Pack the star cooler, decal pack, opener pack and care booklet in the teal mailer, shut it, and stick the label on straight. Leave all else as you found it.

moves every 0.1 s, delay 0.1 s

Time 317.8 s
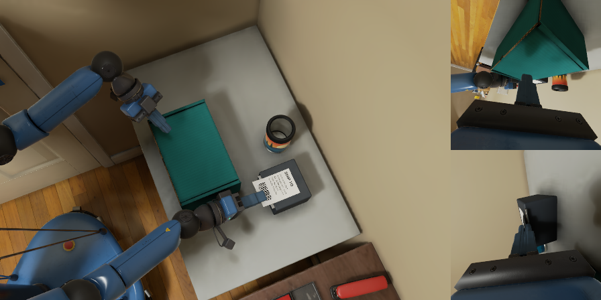C572 R527802316590525537477597490000e421753246 L463782357556571456561500579000e364750335

R502474501499500502500 L538488519
R495470502499499502500 L534489517501499500500
R484469502500498502500 L526492513
R469471502500497502500 L513495506
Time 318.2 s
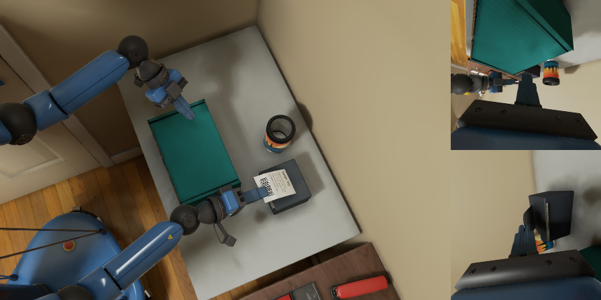C572 R526790316588528537474596489000e417754243 L479778365556571457561500579000e379739344

R458474502499497503500 L503497502
R453476504499497503500
R452479507
R452486512 L500500500
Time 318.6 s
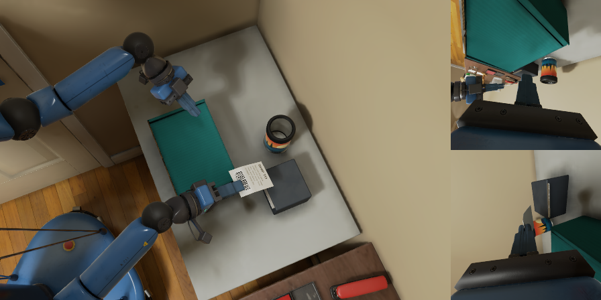C572 R508779318585532541470595487000e406758235 L481777366556571457561500579000e382736346

R454493518499501499500
R456499523499502498500
R457504527499503498500
R459508531500503499500
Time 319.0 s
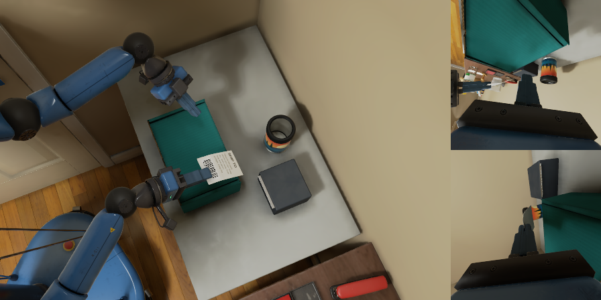C572 R487777326587532539472595486000e400758232 L481777366556571457561500579000e382736346

R462509532
R469509528501501500500
R477508521
R488505512
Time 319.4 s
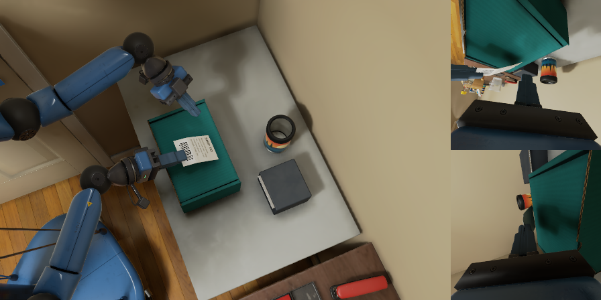C572 R472780339588530536472595488000e401757239 L481777366556571457561500579000e382736346

hold
hold
hold
hold
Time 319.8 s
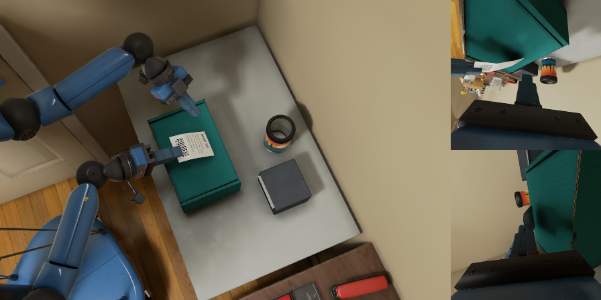C572 R470781341588531536472595488000e401757242 L481777366556571457561500579000e382736346

R499510500499500502500 L505508488
R498520499499500504500 L510517476
R498521498499500504500 L513523468
R498518498498500504500 L515523466
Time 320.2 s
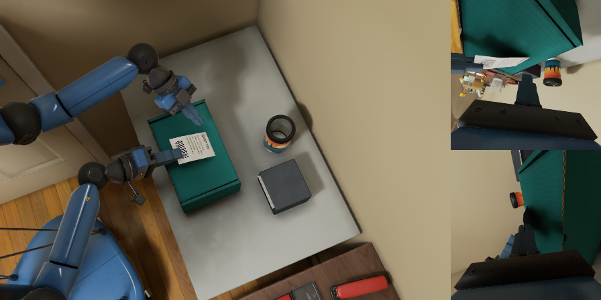C572 R470787341587534536468594487000e401757242 L484782359556571457561500579000e383737343

R497515499 L511521472
R497512499 L507517483
L503515492
R499501500 L501512498
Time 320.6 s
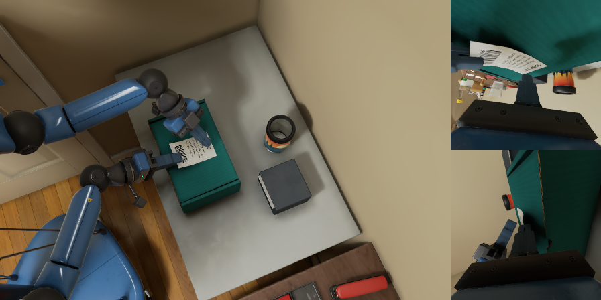C572 R469793340586537535466593486000e401757242 L488791349556571457561500579000e384738338

R499500500500499501500 L499510501
L499508501
R500499500500500500500
R500500500 L499505500
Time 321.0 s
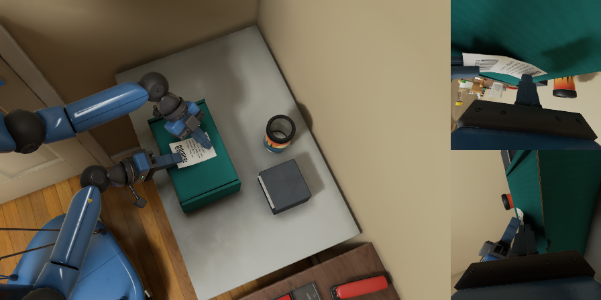C572 R469793340585538536465593486000e401757242 L488794349556571457561500579000e385737338

hold
hold
R500500500500500500512
hold
hold
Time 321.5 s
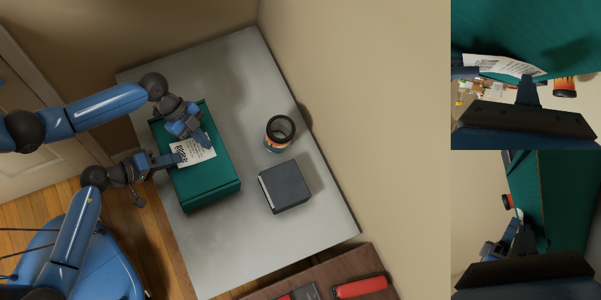C572 R469793340585537536465593486000e401757242 L488794349557570457561500579000e385737339

hold
hold
hold
R499500500
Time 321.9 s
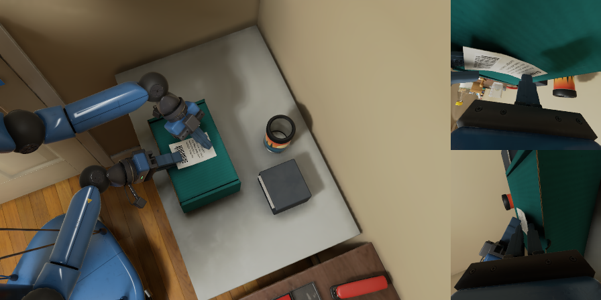C572 R469793340585537536465593486012e401757242 L488794349557570457561499579000e385737339

R492497497
R485494493
R484491489
R485487485 L498504499
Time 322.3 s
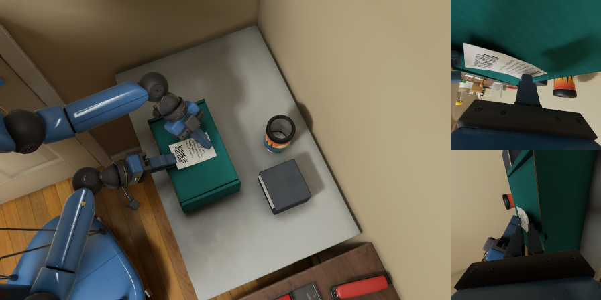C572 R464791338585537536465593486012e400757240 L488794349557570457561500579000e385737338

R486482478 L492499497
R488478473500500500540 L485493493
R489480476500500500540 L480493491
R491484482500500500540 L480500491
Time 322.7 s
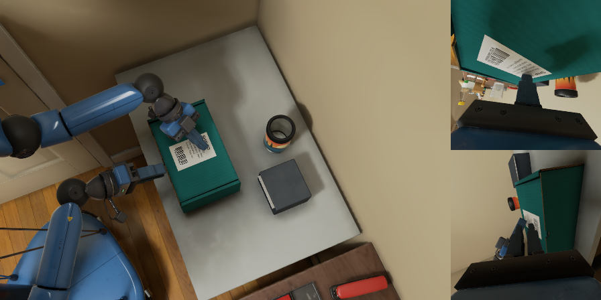C572 R458783328585538536465593485012e397759229 L484792347556571457561500579000e381741336

R496491490500500499540 L487507495
R500498497500500499540 L495510499
R501501501500501500533 L499508500
L499504500
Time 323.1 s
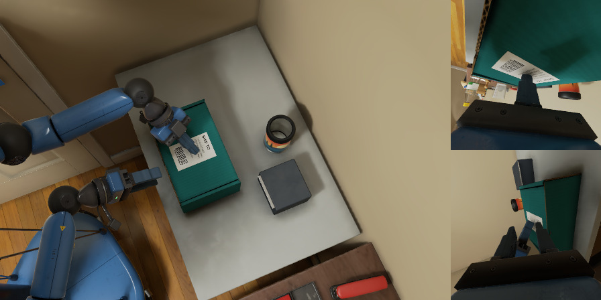C572 R456780324585537536466593485048e397759223 L479794345556571457561500579000e376745334

L493498497
L485492494
L481493492
L481501492
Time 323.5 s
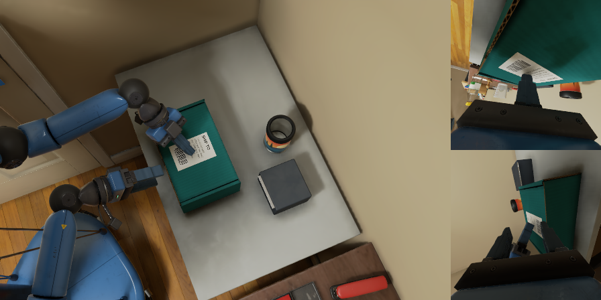C572 R457780324586538536465593486059e397759224 L475792343556571457561500579000e372747332

L487508494
L494510497
L499507499
L500503500
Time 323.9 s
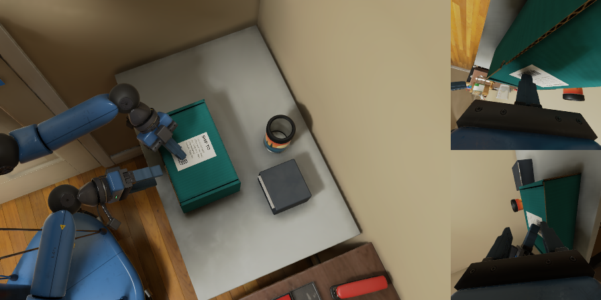C572 R456780324586537536465593486059e397759224 L470795341556571457561500579000e367750330

L500492502
L499479505500500500540
L495469515500500500540
L489469524500500500540
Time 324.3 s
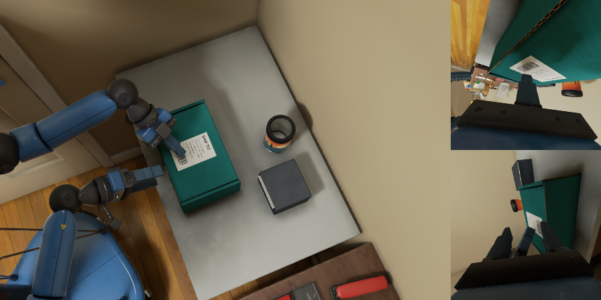C572 R457780324586538536465593486059e397759224 L470789343556571457561500579000e366750330

L486470531500500500540
L485471533500500500540
L485472533499500500540
L486473531499500500538
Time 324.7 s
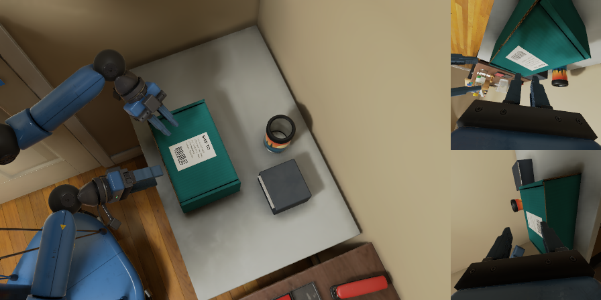C572 R457780324586538536465593486059e397759224 L464776356556571457560500580029e367749335

L489479525
L493485517
L497492508
L499498502
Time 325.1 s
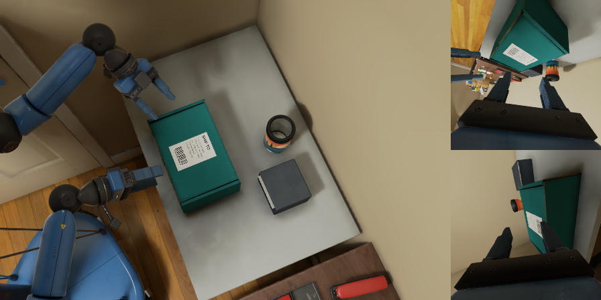C572 R457780324586538536465593486059e397759224 L460767366557570457560500580060e367747341

hold
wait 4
R499499500
hold
hold
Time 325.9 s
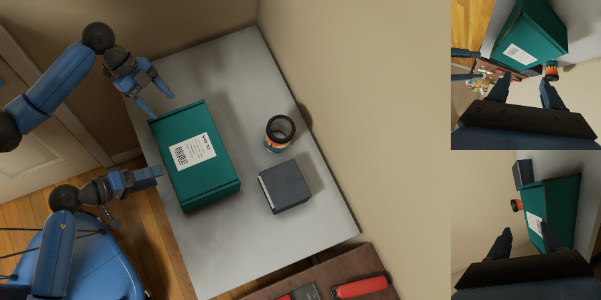C572 R457780324586538536465593486059e397759224 L460767366556570457560500580060e368746342

hold
hold
hold
hold
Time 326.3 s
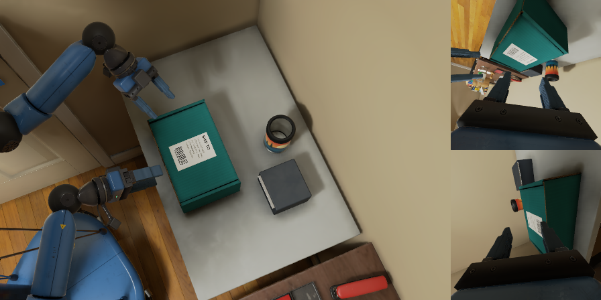C572 R456780324586538536465593486059e397759224 L460768366556570457560500580060e368746342

hold
hold
hold
hold
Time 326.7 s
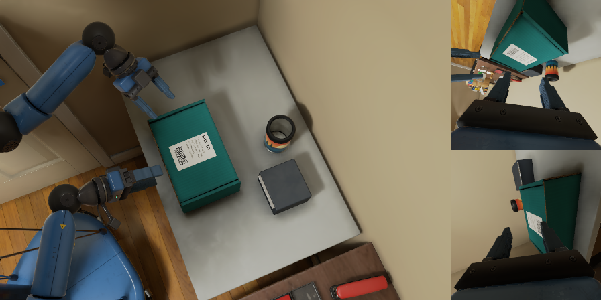C572 R456780324586538536465593486059e397759224 L460768366556570457560500580060e368746342

done
